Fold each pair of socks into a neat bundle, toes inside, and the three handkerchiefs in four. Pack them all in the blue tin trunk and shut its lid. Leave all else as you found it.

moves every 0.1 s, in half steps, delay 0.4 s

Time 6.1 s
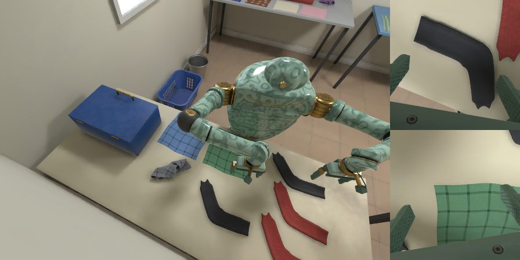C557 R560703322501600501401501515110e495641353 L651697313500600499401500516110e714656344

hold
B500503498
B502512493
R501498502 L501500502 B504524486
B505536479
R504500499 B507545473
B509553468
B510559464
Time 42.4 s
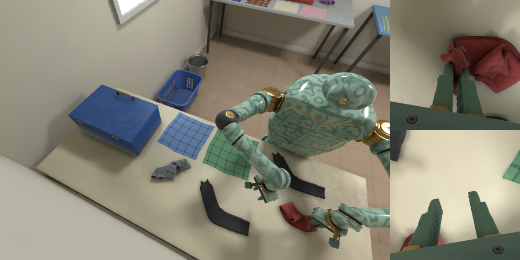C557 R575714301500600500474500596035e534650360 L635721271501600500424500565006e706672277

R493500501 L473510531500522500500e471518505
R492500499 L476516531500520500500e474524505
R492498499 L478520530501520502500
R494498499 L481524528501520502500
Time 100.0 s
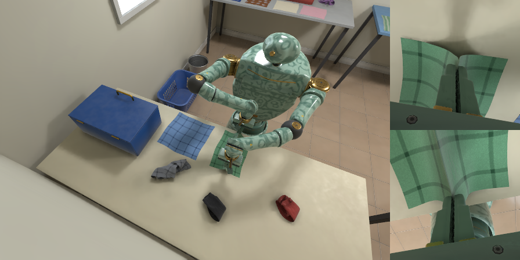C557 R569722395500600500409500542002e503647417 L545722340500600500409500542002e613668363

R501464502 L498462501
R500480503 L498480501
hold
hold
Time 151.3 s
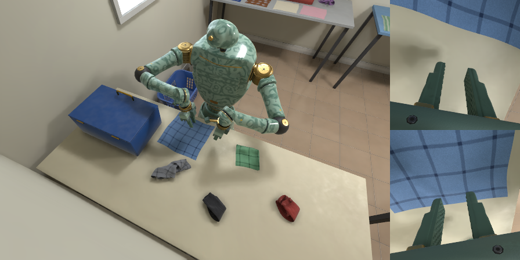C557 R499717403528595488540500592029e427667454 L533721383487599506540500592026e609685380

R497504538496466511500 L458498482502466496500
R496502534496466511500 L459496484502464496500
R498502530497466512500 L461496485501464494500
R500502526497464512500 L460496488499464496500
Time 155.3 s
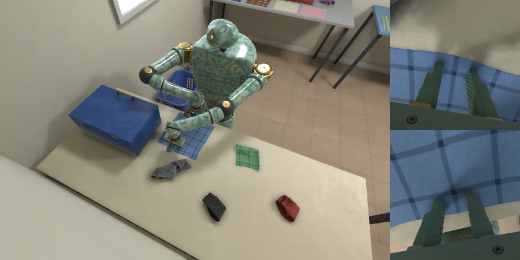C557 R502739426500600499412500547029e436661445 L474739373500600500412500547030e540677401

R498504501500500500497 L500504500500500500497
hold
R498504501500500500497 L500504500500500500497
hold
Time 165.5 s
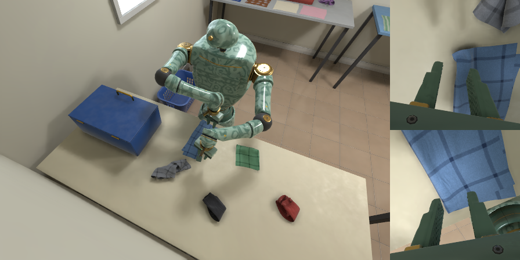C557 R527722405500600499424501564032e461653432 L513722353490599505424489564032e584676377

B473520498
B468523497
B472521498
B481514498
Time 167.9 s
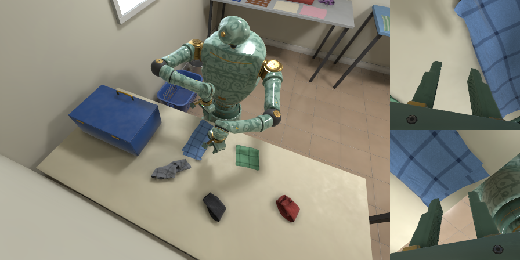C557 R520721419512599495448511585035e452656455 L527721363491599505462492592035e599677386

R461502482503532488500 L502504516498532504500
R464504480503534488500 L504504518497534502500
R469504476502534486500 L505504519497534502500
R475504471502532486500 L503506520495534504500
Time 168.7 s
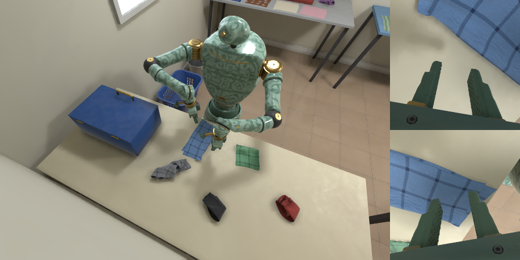C557 R504722414527596489495513599035e438664470 L528722369488599505511496599035e601682387

R498522461505534491500 L489522529498522501500
R498528461508532491500 L485524532498520501500
R496532460507532492500 L483526534498520501500
R499526466505526494500 L487522528498516501500
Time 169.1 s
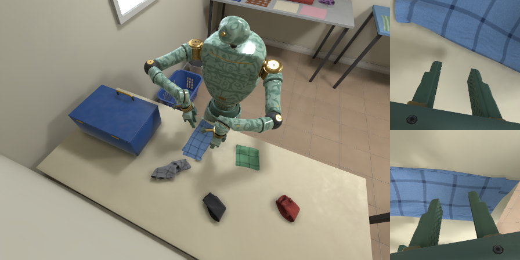C557 R501724407532594485520509598035e437668471 L528724373487599506532498595035e603685387

R499518476502518496500 L490516520498510501500
R500508487500510497500 L496508511
L499502506500502500500e495508504
hold
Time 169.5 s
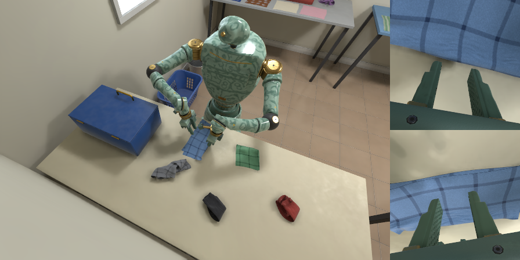C557 R501731398534592482543502590035e440674467 L525730380487599507545500589035e601689389

R501498502
L500498500
hold
R501500502 L500500500
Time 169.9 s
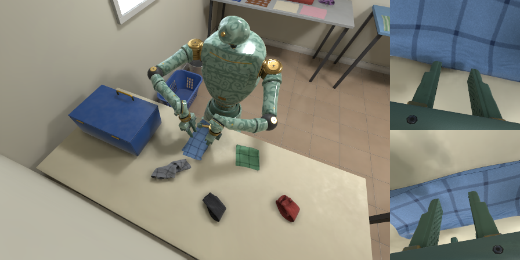C557 R500732396534592481549500587035e442676466 L524731382488599507549500587035e600692390

R501504502 L501504502
R501510502 L501510502
R501512502 L500514503
R501514502 L498516501
R501516502 L500518503
R501516502 L500518503
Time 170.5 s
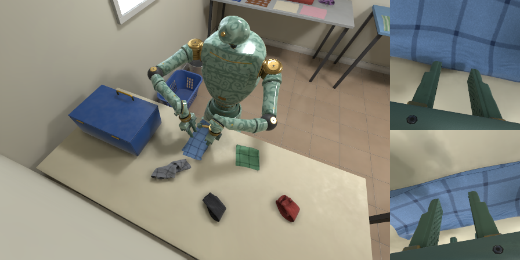C557 R501734396534592481548500587035e442677466 L524733381488599507548500587035e600693390

R502516503 L500516503
R502514503 L500514500
R501510502 L500510500
R501506502 L500506503
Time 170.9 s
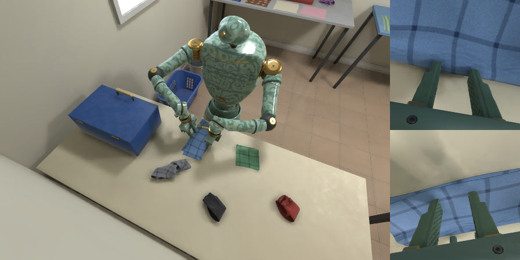C557 R501737396534592481548500587035e442678466 L524737382488599507549500587035e600695391

hold
hold
hold
R501506502500500500497 L500504500502500499497
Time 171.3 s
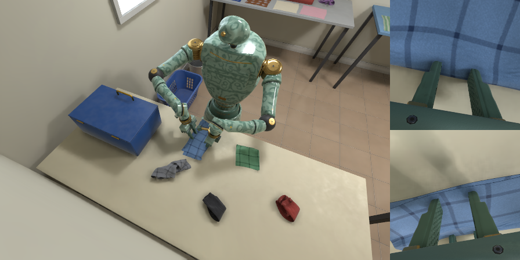C557 R501739396534592481549500587035e442679466 L524739382487599507548500587035e600696392

hold
R500506500501500502497 L501504502500500500497
hold
R500506500500500500497 L501504502502500499497
hold
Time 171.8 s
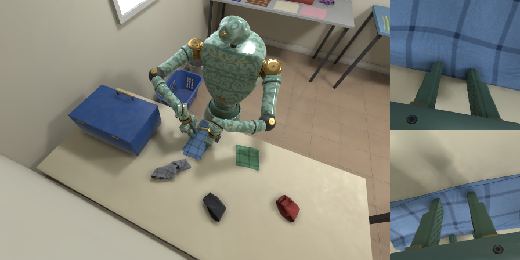C557 R501739396535592481549500587032e442679466 L524739382488599507548500587032e600696392

R498506501500500500497 L500504500500500500497
hold
R500506500501500502497 L501504502502500499497
hold
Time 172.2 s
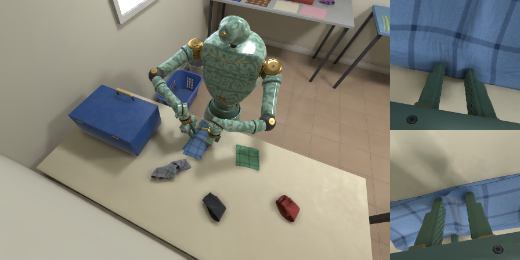C557 R501739396535592481549500587027e442679466 L524739382488599507548500587026e600696392

R500506500500500500497 L500504500500500500497
hold
R498506501500500500497 L501504502500500500497
hold
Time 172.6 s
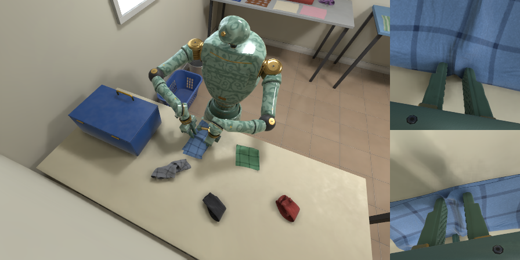C557 R501739396534592481548500587022e442679466 L524739382488599507548500587021e600696392

R500506500501500502497 L502504499502500499497
hold
R500506500500500500497 L500504500500500500497
hold
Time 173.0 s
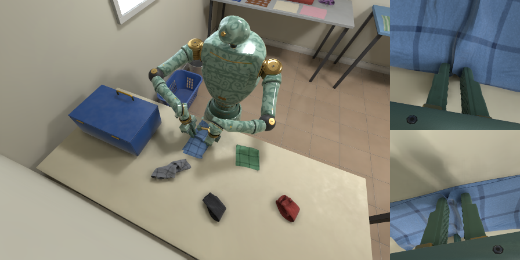C557 R501739396535592481548500587017e442679466 L524739382487599506548501587015e600696392

R500506500500500500497 L501504502500500500497
hold
R498506501501500502497 L503504500502500499497
hold
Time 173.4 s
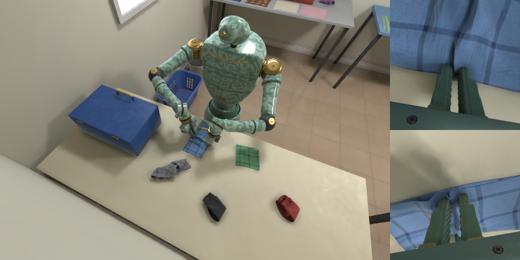C557 R501739396535592481548500588012e442679466 L524739382487599506548501587009e600696392

hold
R500506500
hold
L500504500500500500508
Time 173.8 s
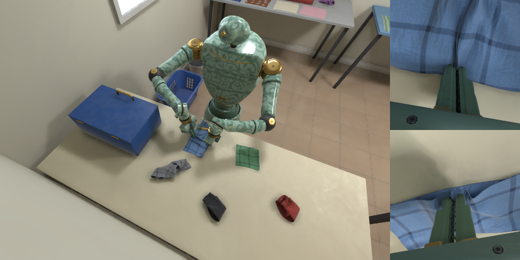C557 R501739396534592481548500588004e442679466 L524739382488599507549500587002e600696392

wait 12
R500500500500500500497 L502498499500500500504
R500492500 L502490499
R499480498 L502478499
R497472500 L501470502
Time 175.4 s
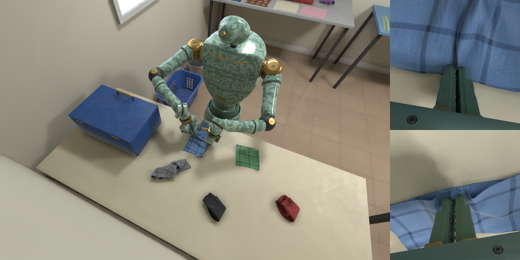C557 R501739396534592481548500588004e442679466 L524739382488599507549500587002e600696392

R498468501 L501468502
R500470500500500500504 L503470500
R499468498 L502468499
R500470500 L501470502
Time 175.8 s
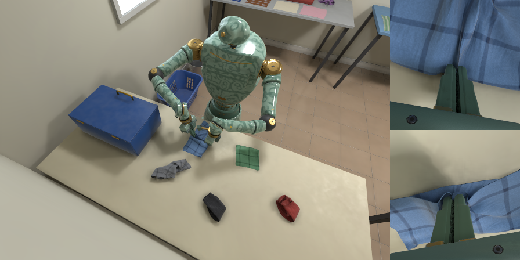C557 R501736396534592481548500588002e442677466 L524736382487599507549500587002e600694391

R498476501 L501476502
R498484501 L503484500
R500492500 L502490499
hold
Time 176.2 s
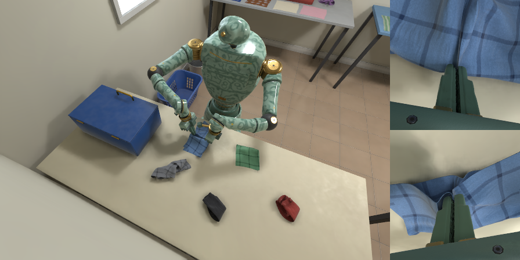C557 R501730396535592481548500588002e442675466 L524730382487599507548500587002e600691389

hold
L501500502
hold
hold
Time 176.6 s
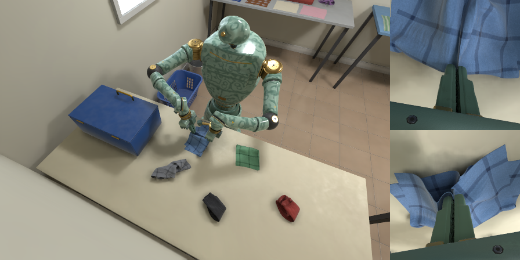C557 R501727395535592481548500588002e441673466 L524726382487599507549500587002e600688389

hold
R501504502 L503504500
R506510501500502500500 L506510498
R510516503500504500500 L509516498500502500500
R512518503 L510520497500504500500
R514520502498504501500 L512520496500504500500
R514520502 L512520496500504500500e508520507
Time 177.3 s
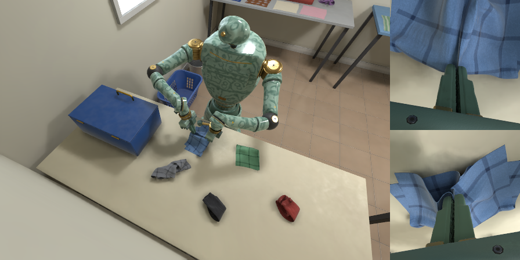C557 R501728395535592481549500587002e442674466 L524728382487599507549500587002e601689389

R515522503500504500500 L512522496e506522508
R512520503 L510522497499504498500
R510516503500502500500 L509516498
R507510502501502502500 L506510498500502500500
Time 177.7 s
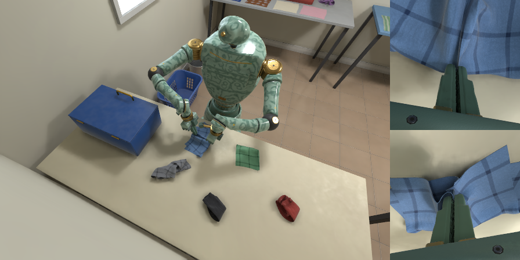C557 R504732396534592480551500586002e443676465 L526732381487599507551500586002e603692390

R504504502
hold
hold
R500500503500500500540 L501500502500500500540
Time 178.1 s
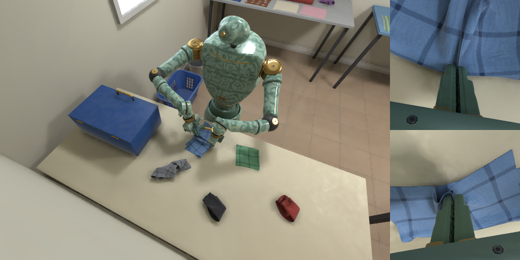C557 R506736396534592479552500585002e444678464 L528735380488599507553500585002e603695391

R501500502500500500540 L501500502500500500540
R501500502498500501536 L501498502500500500540
R500498500 L501498502500500500517
hold
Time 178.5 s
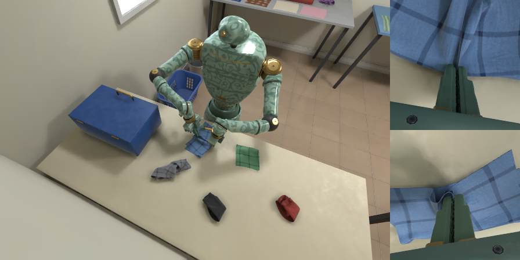C557 R506736396533592480553500585003e444678464 L528736380488599508553500585002e604695391

hold
hold
hold
hold
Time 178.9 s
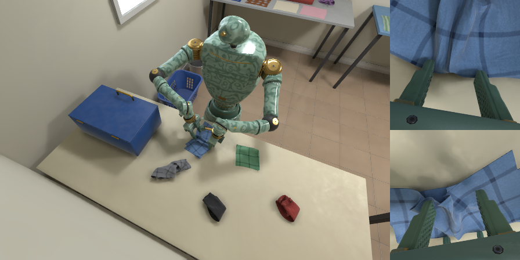C557 R506736396533592479553500585053e444678464 L528736380488599508553500585051e604695391

hold
R497478505500498500494 L502480499500498500494
R495456509500494500500 L503458495500494500500
R491442515501490502500 L505444491497492500494
R493444521502486503500 L504444489497488500500
R498460524501478507494 L502460486500482500494
R505482529499472511500 L498478481500474500500
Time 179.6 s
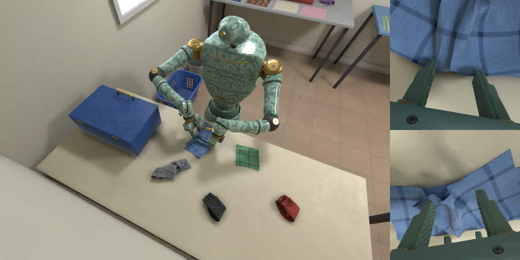C557 R506733396533592480552500586053e444677464 L528733379488599508552500586045e604694390

R511496537497468515494 L496490478500470500500
R515498542497466515500 L495492474500470500500
R519496544495466514500 L492492471500470500500
R522496544495468514500 L491494469500470500500
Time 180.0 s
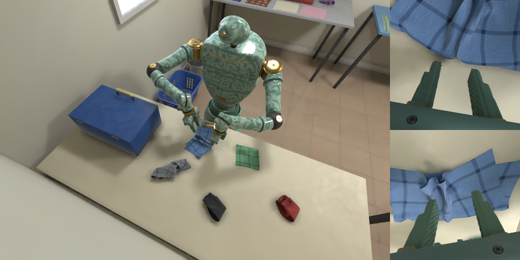C557 R505724402531594485538503593042e442669465 L529724376487599505539501592035e605686387

R523498543495468516500 L492496471500468500500
R525498539495466516500 L492496471500468500500
R525500529497466515500 L492496476500470500500
R522500521497466515500 L491498482500470500500
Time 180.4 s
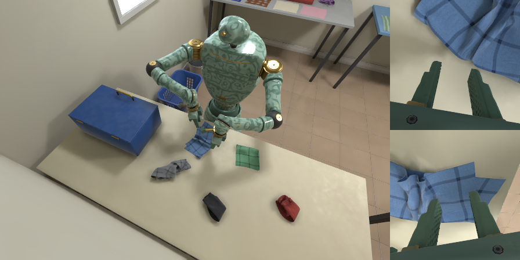C557 R508723409525596488516508598036e442666465 L527722371486599502521500598035e603684387

R523500513497466512500 L492498486500470500500
R525500506497466512500 L491498489498470501500
R526500500497466512500 L488500491498472501500
R529502498497466512500 L485502494500472503500
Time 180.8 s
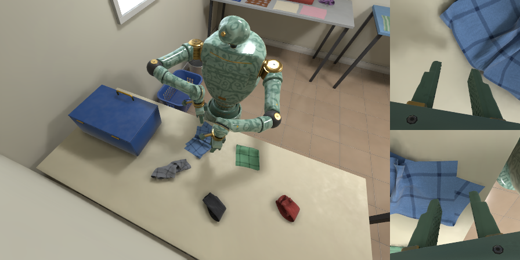C557 R514723416515598490488512598036e445661461 L525722364486599499495500600035e600682387

R529504498497466510500 L482500496500472503500e485504504
R530504497497466510500 L480500498498472501500
R533504497497466510500 L480502500498472501500
R533506497497466512500 L480502500497472502500
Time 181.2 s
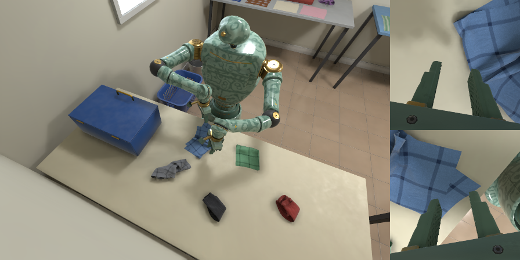C557 R519724417509599491462512592036e451657455 L523722362486599496474500597035e598680387

R533506497497466512500 L480502500498472501500
R533506494497464510500 L480504500498472501500
R533508490499464508500 L480506503498474501500
R532510483500466510500 L481510502500474500500
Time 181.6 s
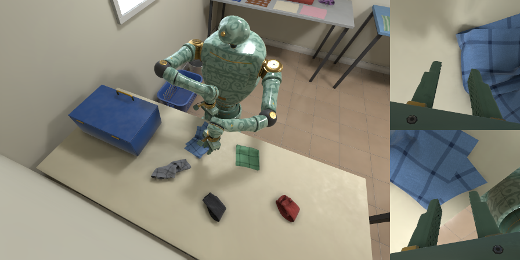C557 R526725416504599491440510579036e459654450 L518723362486599492455501589035e594681388

R534512476502466509500 L480514503501476502500
R531514471502466509500 L480516503501476502500
R525512473501472507500 L482514504500480500500
R518506481499480506500 L488510501500486500500
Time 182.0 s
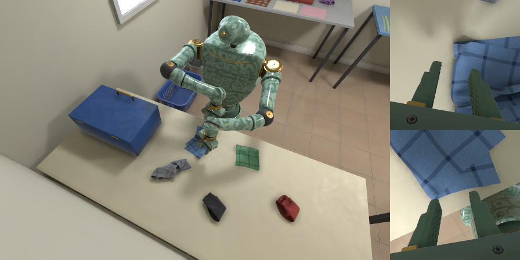C557 R532727414500600490423506563036e466653446 L515724362487599489440501580035e591680389

R511502491 L494504502
hold
hold
hold
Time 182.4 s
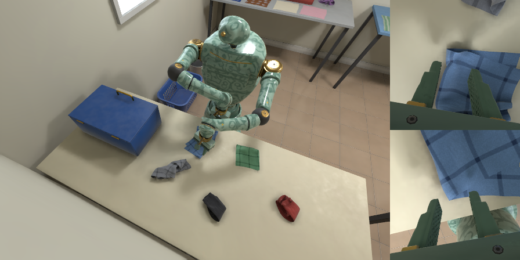C557 R538730408496599491410500545036e476653441 L511727362488599488428500569035e586681390

R498504501 L501504502
R497510500 L501510502
R496516498500502500500 L500518500500502500500
R496518498500504500500 L500522500
R497520500500504500500 L501522502500502500500
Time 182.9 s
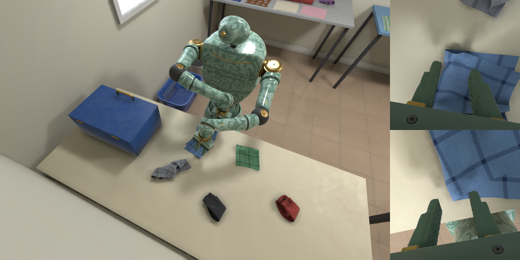C557 R539730408495599490409500542036e478653441 L510728362488599488427500568035e585681391

R497520500500504500500 L501522502498502501500
R497520500 L501522502498502501500
R497520500500502500500 L501522502500504500500
R497516500500504500500 L500518500
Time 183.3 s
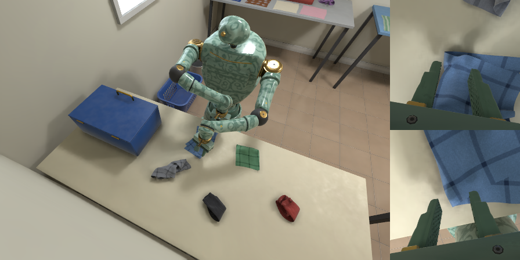C557 R538733407495599491410500544036e478655440 L510732362488599488427500569035e585683391

R497510500 L498512501
R499504498
R500502500 L501500502
hold
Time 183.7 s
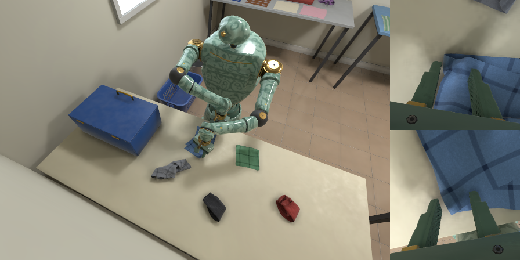C557 R537738407495599491411500546036e478658440 L510737362488599488429500571035e585686392

hold
R501498502500500500497 L501500502500500500497
hold
R500498500499500498497 L500498500500500500497
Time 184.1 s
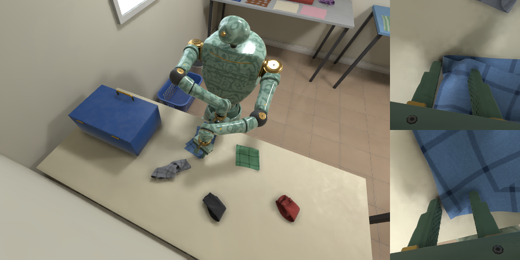C557 R537739407495599491412500547036e478659440 L510738362488598488429500571035e585686392

hold
R500500503500500500497 L498498501500500500497
R501500502
R501498502500500500497 L501500502500500500497
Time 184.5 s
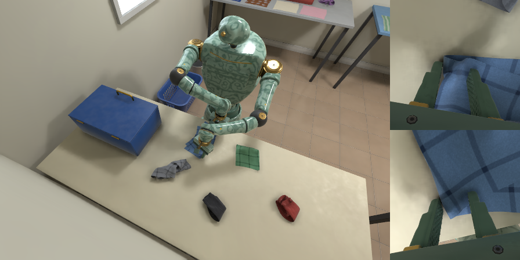C557 R537739407495599491412500547031e478659440 L510738362488599488429500571030e586687392

hold
R500498500500500500497 L501498502499500498497
hold
R501500502500500500497 L500498500500500500497
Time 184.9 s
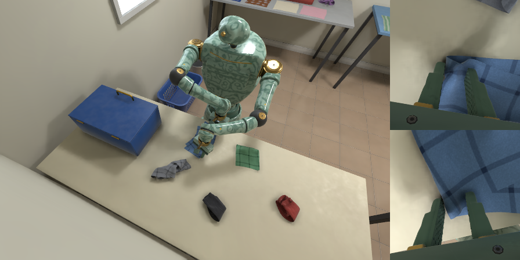C557 R537739407495599491412500547025e478659440 L510738362488599488429500571024e585686392

hold
R501500502500500500497 L500500503500500500497
R500498500
R498498501500500500497 L501498502498500501497
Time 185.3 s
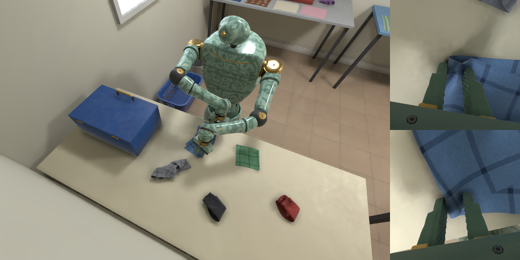C557 R537739406495599491412500547019e478659440 L510738362488599488429500571018e585686392

hold
R501500502500500500497 L500498500500500500497
hold
R501500502500500500497 L500500500500500500497
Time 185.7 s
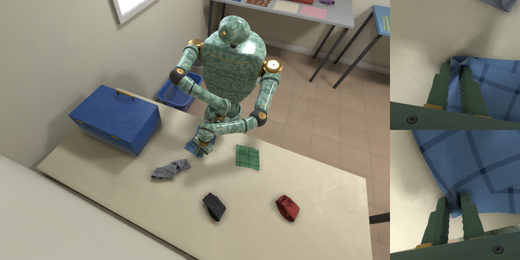C557 R537739407495599491412500547013e478659440 L510738362488598488429500571012e585686392

R500498500 L501500502
R500498500498500501497
hold
R501500502500500500500
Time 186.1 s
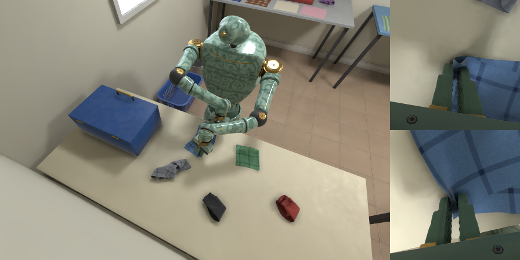C557 R537739407495599491412500547005e478659440 L510738362488598488429500571003e585686392

hold
hold
R498498501500500500508
hold
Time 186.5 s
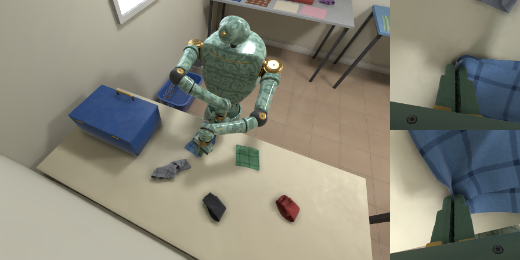C557 R537739407495599491412500547002e478659440 L510738362488598488429500570003e585687392

hold
R501500502
hold
hold
hold
